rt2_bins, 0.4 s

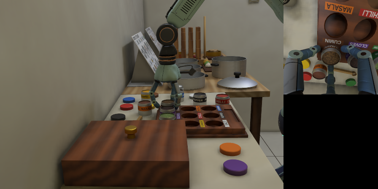R 446 67 49, 1 0 -100, 25 97 0, 62, tips 0 -39 146, 33 20 146, -34 20 146. Base. Camera 300 1046 367, 23 -93 -27, -97 -23 -6

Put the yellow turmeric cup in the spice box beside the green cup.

0 136 116 155 128 128 128 134 128 126 128 130 129 128 125 129 128 128 128 128
